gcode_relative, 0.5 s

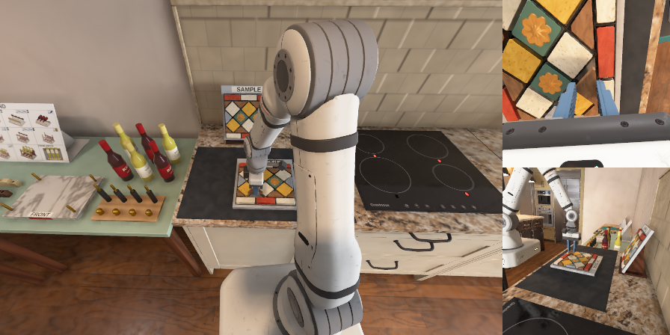R 450 89 973, 1 0 -100, -99 11 -1, 28. Base. Camera 2 144 1603, 66 -5 -75, -8 -100 0

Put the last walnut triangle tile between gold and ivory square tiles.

G91 G1 X-0.8 Y-1.2 Z-16.9 A0.0 B0.0 C0.0 S0.1
